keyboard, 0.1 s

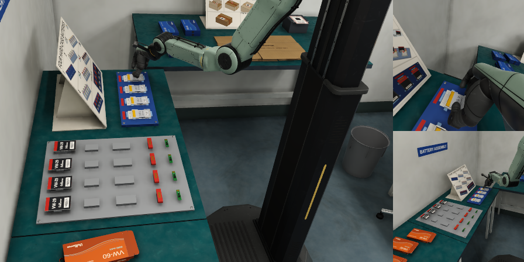R -195 872 1593, -40 91 -5, -19 -4 98, 27, tips 22 24 129, 22 88 131, 8 53 90, -13 48 80. Base. Camera 911, 6 59 81, 100 -9 0

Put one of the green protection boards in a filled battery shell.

> a7 r1 s8 x1
